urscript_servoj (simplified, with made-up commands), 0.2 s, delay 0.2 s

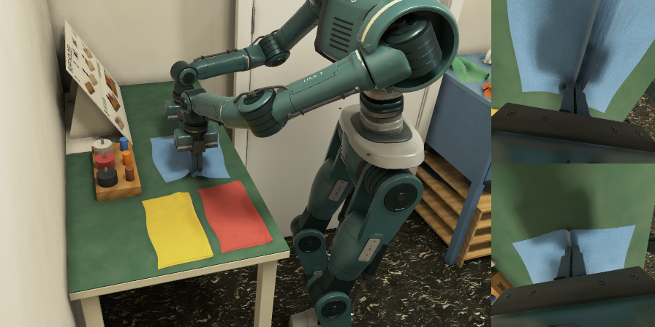R joints 27 31 -36 81 39 -88 -75, 466 -265 795, 0 0 -100, -99 -17 0, 2. L joints 58 -9 -93 52 -117 73 -14, 440 -91 796, 0 -1 -100, -98 -18 0, 2. Torso joints 489. Base. Camera 475 1065 1583, -12 -82 -55, -99 12 4
right: servoj([0.4685, 0.5367, -0.6280, 1.4055, 0.6873, -1.5392, -1.3166])
right: rq_move(251)
left: servoj([1.0060, -0.1536, -1.6158, 0.9047, -2.0496, 1.2668, -0.2430])
left: rq_move(251)
set_torso([0.489])
set_base([0.000, 0.000, 0.0000])

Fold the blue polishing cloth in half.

right: servoj([0.4698, 0.5698, -0.6052, 1.4963, 0.7096, -1.5848, -1.2950])
right: rq_move(254)
left: servoj([1.0485, -0.1100, -1.6120, 1.0319, -2.0567, 1.3190, -0.1720])
left: rq_move(255)
set_base([0.000, 0.000, 0.0001])
